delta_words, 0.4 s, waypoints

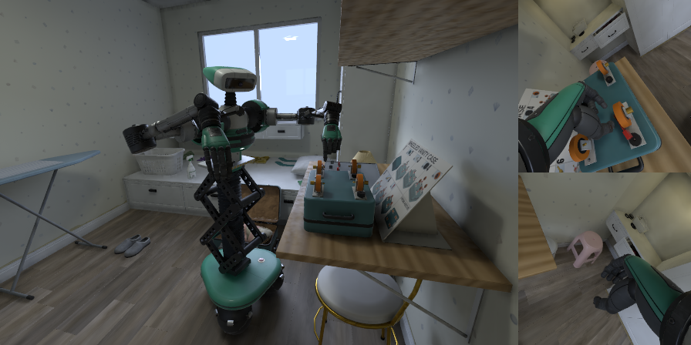R -113 219 709, 1 100 0, 34 0 -94, 42, tips 15 18 125, 21 75 125, 4 76 125, -12 76 122, -28 78 109. L 265 264 1008, -6 100 0, 21 1 98, 17, tips 15 -25 124, 15 -69 125, 6 -43 74, -10 -40 66, -22 -39 60. Base. Camera 1336, -1 30 95, 100 4 0

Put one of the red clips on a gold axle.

R right 0 open 1t500500499i500500500m500500500r500500500l500500500 L up 14 away 1 tipnear 1 ccw 1 tipleft 1 open 1t499500501i500500500m500500500r500500500l500500500 B500500500
